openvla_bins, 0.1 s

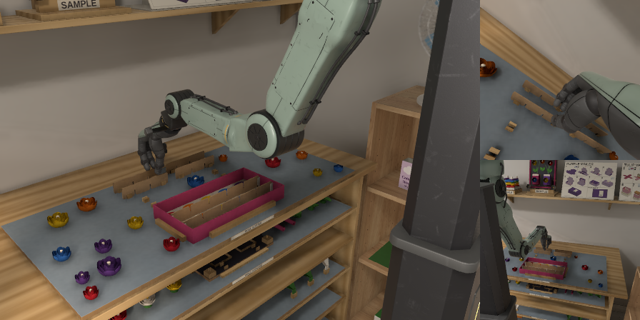R -258 19 1360, -4 89 46, -67 -36 65, 20, tips 19 37 149, 31 75 150, 8 76 150, -13 48 80. Base. Camera 1506, 0 -91 -41

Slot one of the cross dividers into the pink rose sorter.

122 132 123 131 129 126 42 128 128 128 128 128 128 128 128 128 128 128 128 128 128 128
